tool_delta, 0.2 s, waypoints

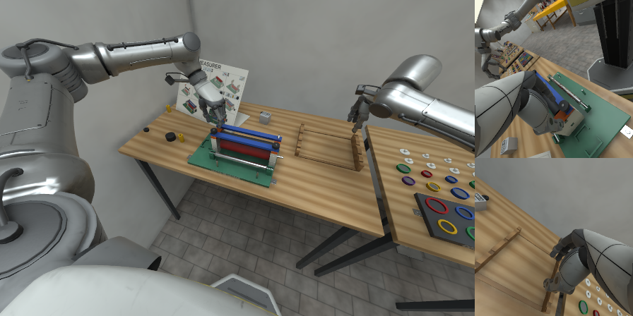R 431 360 507, 0 100 0, 35 0 94, 50, tips 13 18 134, 25 84 135, 6 84 135, -11 84 131. L -94 378 542, 1 100 2, -80 -1 60, 27, tips 14 -21 134, 16 -81 136, 7 -47 80, -11 -43 71. Base. Camera 542, 0 73 68, 100 0 0

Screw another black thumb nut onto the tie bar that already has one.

R500500500500499500501t500499500i500500500m500500500r500500500 L500494498500500500499t500499500i500501500m500500500r500500500 B500500500
